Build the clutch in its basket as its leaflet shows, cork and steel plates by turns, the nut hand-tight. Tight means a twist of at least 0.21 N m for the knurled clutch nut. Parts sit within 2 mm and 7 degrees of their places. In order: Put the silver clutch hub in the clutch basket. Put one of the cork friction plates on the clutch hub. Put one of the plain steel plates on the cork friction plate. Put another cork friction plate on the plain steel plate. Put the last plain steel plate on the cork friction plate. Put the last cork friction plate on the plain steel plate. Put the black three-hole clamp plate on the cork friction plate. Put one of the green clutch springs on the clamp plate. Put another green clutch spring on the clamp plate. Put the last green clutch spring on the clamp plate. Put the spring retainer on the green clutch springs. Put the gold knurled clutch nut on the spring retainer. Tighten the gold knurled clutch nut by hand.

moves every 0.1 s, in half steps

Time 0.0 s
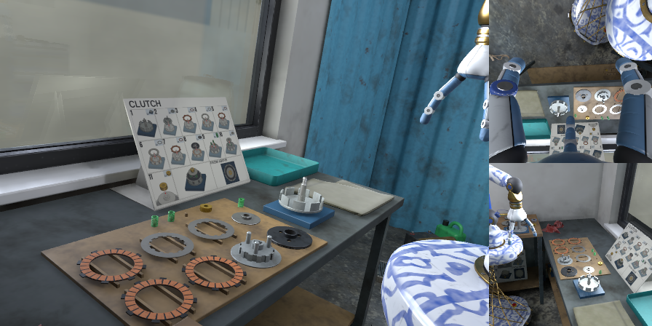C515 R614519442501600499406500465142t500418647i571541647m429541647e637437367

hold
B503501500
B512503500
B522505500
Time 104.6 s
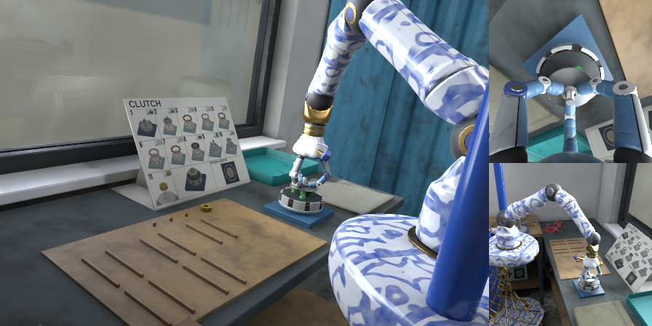C515 R554584517500600500402500520023t500480632i517509632m483509632e560472453

Rt500498500i501501500m499501500
R500496500t500498500i501501500m498501500
R500494500t500498500i502501500m498501500
R501478498t500493500i506504500m494504500
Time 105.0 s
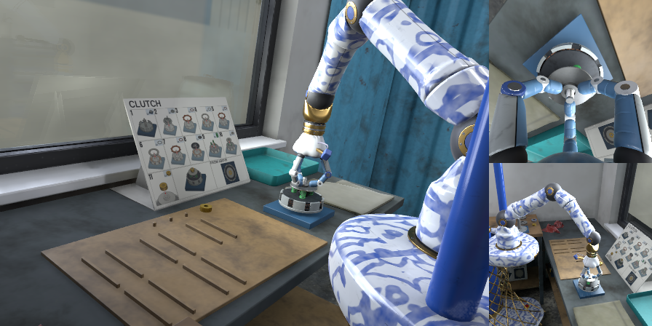C515 R554583518500600500402500520028t500477632i518511632m481510632e560471452

R499462497t500492500i508505500m492505500
R489450495500498500500
R475450492498494499500
R446472484498482499500
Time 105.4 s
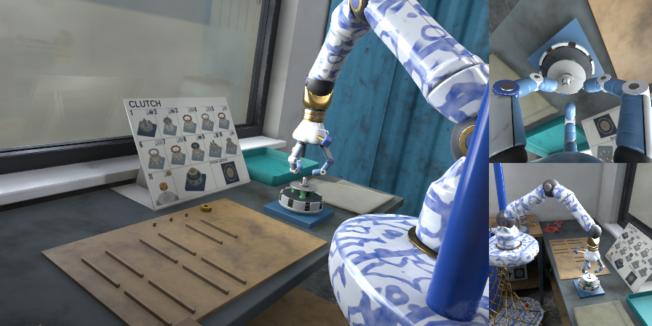C515 R552573516500600500402500518044t500470632i526515632m474514632e560466448

R416498475500468500500m500501501
R395516469500452500500
R383526465500438500500e454526488
R377532464500430500500
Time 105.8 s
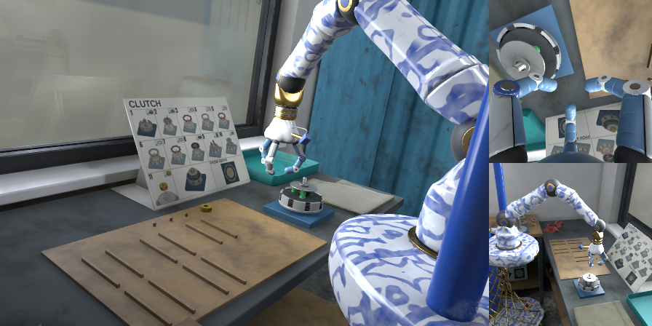C515 R530576510500600500401500483045t500469632i526515632m473515633e552469445

R377534464500428500500t500500501
R379534465502432501500
R381536464502438501500
R395546469502452501500
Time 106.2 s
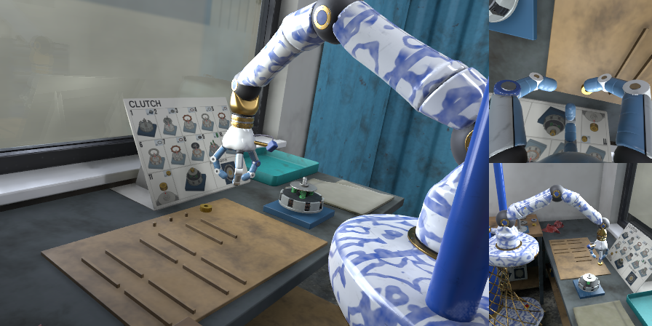C515 R503583502501600500423501436045t500469633i526515632m473515633e543479445

R414556474501468503500
R447554485501484503500
R479544494
R496524500
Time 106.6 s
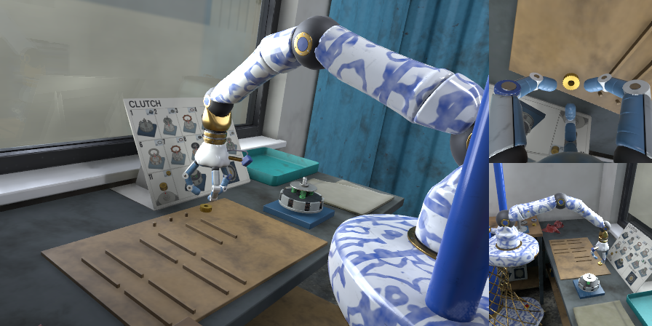C515 R491595499501600500434500425045t500469633i526515632m473515633e537491445

hold
R500500500500500500500
hold
hold
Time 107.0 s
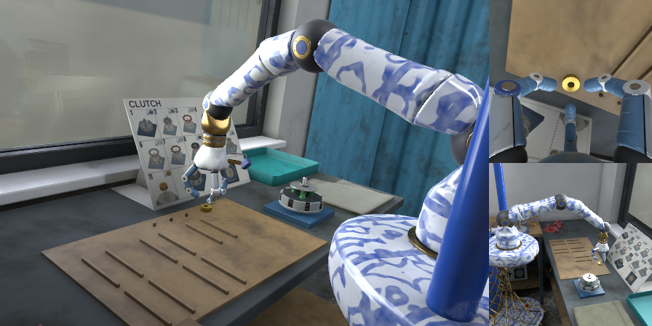C515 R490596499500600500434500425045t500469633i526515632m473515633e536491445

R500510500t500501500i498499501m503498500
R500520500t500503500i496498501m505497500
R500526500
R500528500t500506500i495497500m505497500
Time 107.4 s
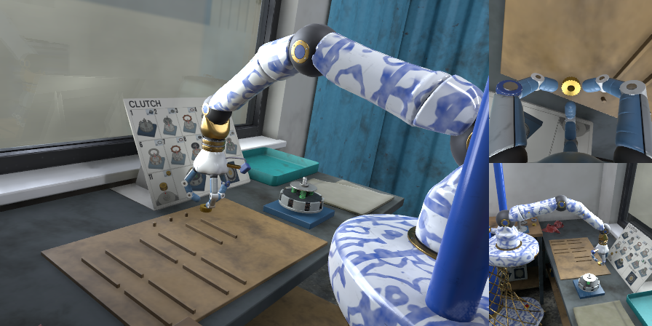C515 R490599499500600500434500425040t500471633i524514633m477513633e536494446

R500524500t500505500i495497500m505497500e494516499
R500516500t500505500i495497500m505497500e495510497
Rt500503500i495497500m501500500e498504499
R500502500t500503499i500500499
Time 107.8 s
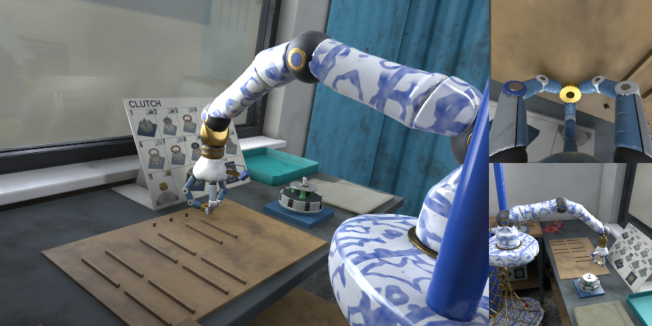C515 R490603499500600500434500425029t500477633i519511634m481511633e535497446

Rt500501498i496497497m505497497
Rt500503497i492495495m509495495
Rt500503497i491495495m509495495
Rt500504498
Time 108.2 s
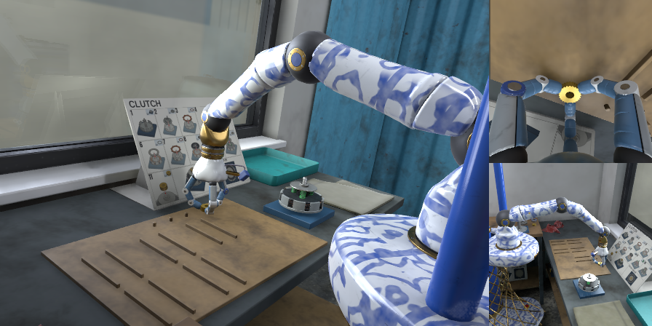C515 R490603499500600500434500425027t500477632i518510632m482510632e535497446

R500498500i492497496
R500486500
R503472499
R511454501
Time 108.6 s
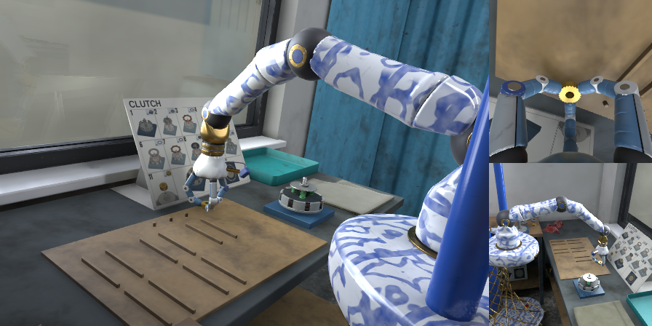C515 R490600499500600500434500425027t500477632i518510632m482510632e535494446

R524442506500496500500
R553440515500486500500i492496496
R584444525500476500500t500505497i491496495m509495495
R605450531498466499500t500506497i490495494m510494494
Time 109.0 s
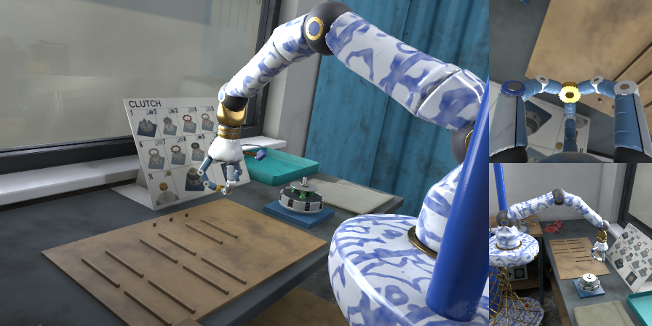C515 R502588502500600501442500419026t500477632i518510632m482509632e543481446

R613454533498458499500i489495494e566442516
R617454535499452497500t500506497
R618454533499450497500
R620460534499454497500m511495494
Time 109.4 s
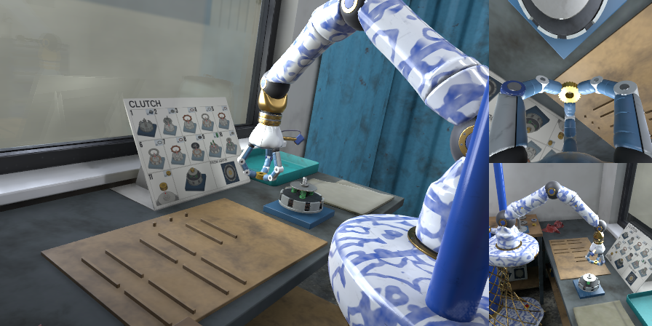C515 R527578509500600500473500404026t500477632i518510632m482509632e559469450

R620468534501460498500
R610480531501470498500
R592490526498482499500
R562506520498492499500e525502513
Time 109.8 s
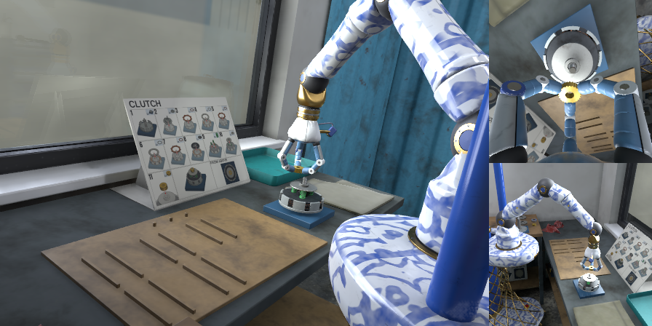C515 R550573516499600500496500400026t500477632i518510632m482509632e574464453

R535518511t500505498i491496495m509495495
R514514503t500504498i493497496m507496496
hold
R500500500
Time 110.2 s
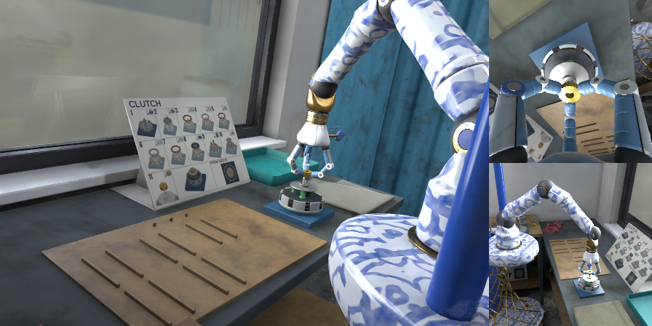C515 R555576517500600500497500400026t500477632i518510632m482509632e575465454

hold
hold
R498500499501500498500
R496502500
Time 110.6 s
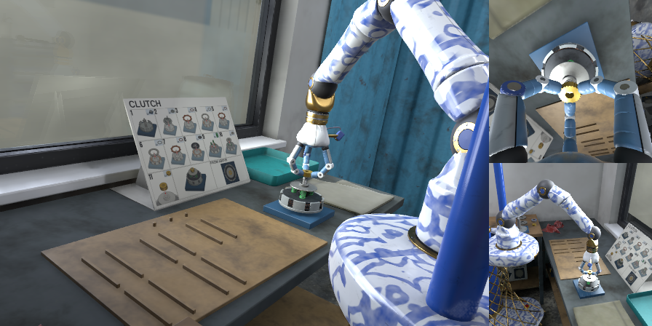C515 R555576517500600500497500400026t500477632i518510632m482509632e574465454

R497506501
R499510502
R500510500
R500510500
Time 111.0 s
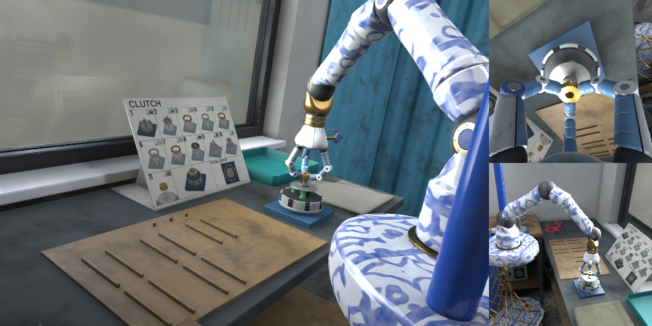C515 R554578517501600500497500400026t500477632i518510632m482509632e574466455

R500510500
R500510500
R500510500e511504505
R502510501e514504507
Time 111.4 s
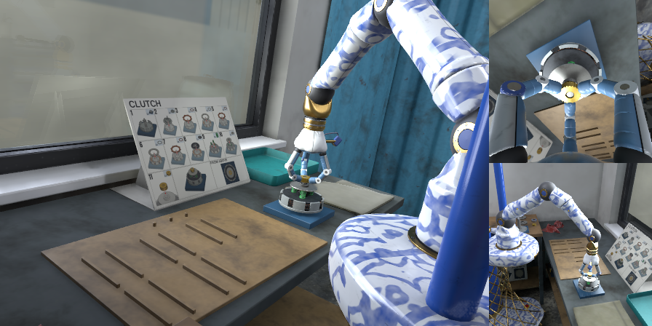C515 R554580517501600500497500400026t500477632i518510632m482509632e574467456

hold
R500498500i491496495m509495495
Rt500505498
R500500500
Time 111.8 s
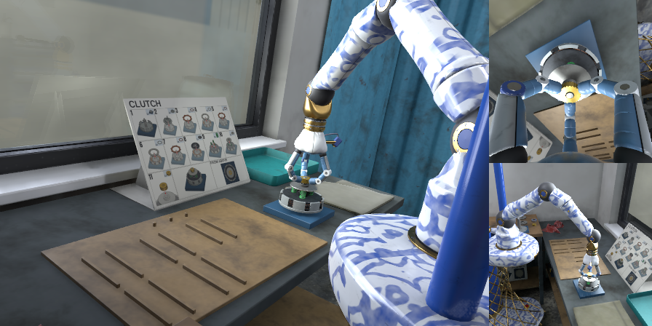C515 R554581517501600500497500400026t500477632i518510632m482509632e575467456

hold
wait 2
R500500500500516500500t500503498i493497496m507496496
R500500500499536502500
R500500500501556503500t500503499
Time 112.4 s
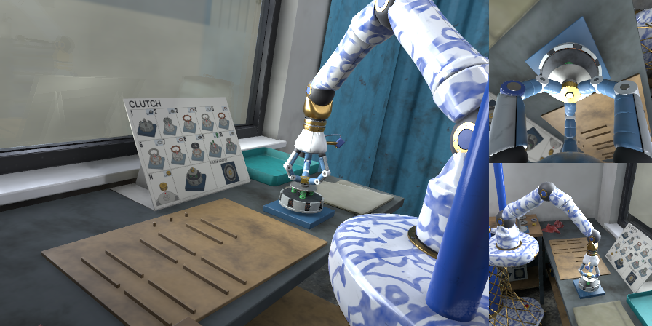C515 R554581517500600500478500402027t500477632i518510632m482509632e575467456

R500500500502572501500i493498497
R500500500500590500500
R500500500499606502500t500504498i492497496e465506489
R500500500499612502500t500505497i491496495m508495495
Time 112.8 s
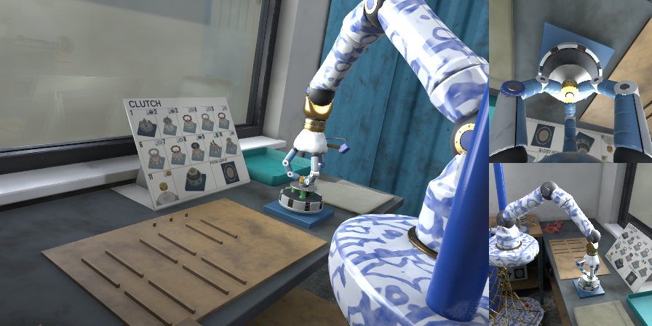C515 R554581517500600500419500441026t500477632i518510632m482509632e569468454

R500500500499612502500m509495495
R501500498499612502500
R501498498499612502500t500505498e463508488
R499498497499612502500
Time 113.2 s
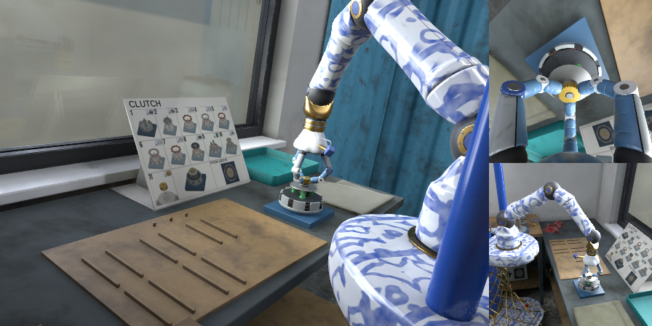C515 R554581517500600500403500523026t500477632i518510632m482510632e562469452

R499500497500610500500
R500500496500610500500
R500498496499612502500
R498498495499612502500
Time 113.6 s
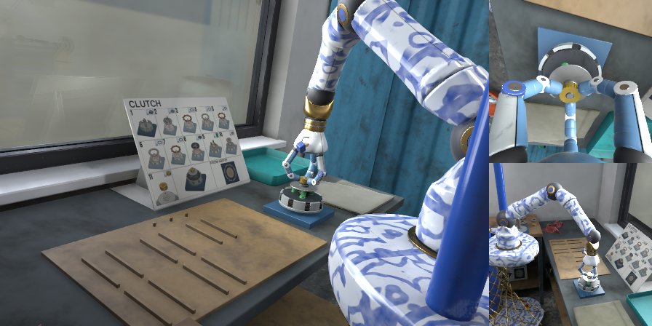C515 R555581518500600500453500588026t500478632i518510632m482510633e555472450

R497500496499612502500e466518487
R497500496499612502500m510493493
R498498495499612502500
R498500495499612502500
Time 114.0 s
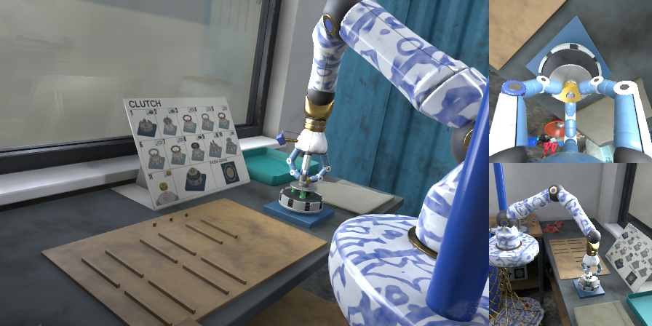C515 R555581517500600500536500593026t500478632i518511632m482510632e549475448

R496500496500612500500m509493494e468522488
R496500496500610500500
R496498496499610502500
R496498496499612502500t500503499e474522489
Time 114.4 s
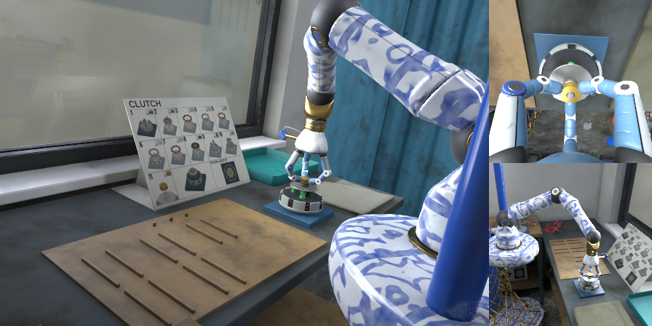C515 R555581517500600500590500544026t500479632i518511633m482510632e544480446

R496500496500612500500
R494500495500612500500t500503498i490496494
R494500495499612502500
R496500496499612502500e478524491
